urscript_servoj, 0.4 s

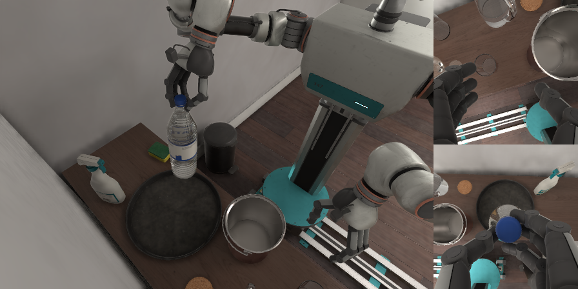R joints 98 43 -62 91 -105 103 -53, 626 -249 483, 48 -1 -88, 9 -99 6, 19, tips 0 -15 143, 23 15 146, 0 22 147, -23 0 140. L joints 69 40 -51 106 -118 101 -62, 589 194 299, 40 -6 -92, -38 -92 -10, 79, tips 0 50 145, 23 -47 147, 0 -47 147, -23 -47 147. Torso joints 754. Camera 919 134 895, -47 -43 -77, -68 74 0
servoj([1.7131, 0.7442, -1.0885, 1.5920, -1.8410, 1.8047, -0.9241]) # right
rq_move(217) # right
set_thumb([0.000, -0.015, 0.143]) # right
set_index([0.023, 0.015, 0.146]) # right
set_middle([0.000, 0.022, 0.147]) # right
set_ring([-0.023, 0.000, 0.140]) # right
servoj([1.1993, 0.6981, -0.8868, 1.8453, -2.0611, 1.7651, -1.0803]) # left
rq_move(95) # left
set_thumb([0.000, 0.050, 0.145]) # left
set_index([0.023, -0.047, 0.147]) # left
set_middle([0.000, -0.047, 0.147]) # left
set_ring([-0.023, -0.047, 0.147]) # left
set_torso([0.754])

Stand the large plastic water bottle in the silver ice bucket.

servoj([1.7795, 0.5743, -1.1274, 1.5731, -1.7874, 1.7865, -0.8844]) # right
rq_move(247) # right
set_thumb([0.000, 0.010, 0.131]) # right
set_index([0.023, -0.002, 0.138]) # right
set_middle([0.000, -0.007, 0.135]) # right
set_ring([-0.023, 0.001, 0.140]) # right
servoj([1.1976, 0.7018, -0.8852, 1.8517, -2.0597, 1.7645, -1.0779]) # left
rq_move(94) # left
set_index([0.023, -0.048, 0.147]) # left
set_middle([0.000, -0.048, 0.147]) # left
set_ring([-0.023, -0.048, 0.147]) # left
